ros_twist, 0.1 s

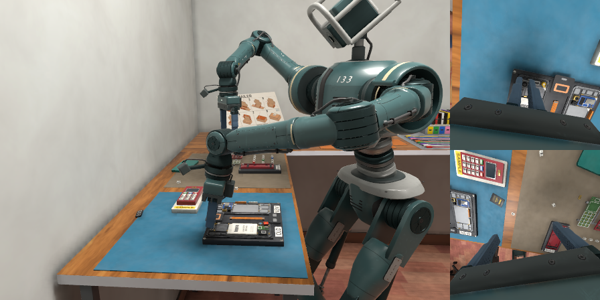R 362 -263 210, 1 0 -100, 0 -100 0, 110. L 548 118 51, 16 -8 -98, -43 -90 1, 13. Base. Camera 756 898 429, -30 -92 -23, -95 32 -4

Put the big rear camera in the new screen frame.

right_twist: {linear: {x: 0.000, y: 0.000, z: 0.000}, angular: {x: 0.00, y: 0.00, z: 0.00}}
right_gripper: {position: 0.110}
left_twist: {linear: {x: -0.066, y: -0.143, z: 0.023}, angular: {x: 0.00, y: 0.00, z: 0.00}}
left_gripper: {position: 0.011}
cmd_vel: {linear: {x: 0.000, y: 0.000}, angular: {z: 0.00}}
